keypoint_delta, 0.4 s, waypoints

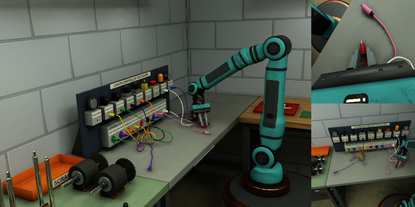R 257 649 1985, 14 87 -48, -96 0 -28, 20. Camera 668, -1 25 97, 100 5 0

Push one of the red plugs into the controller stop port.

R500500502480501494518501505
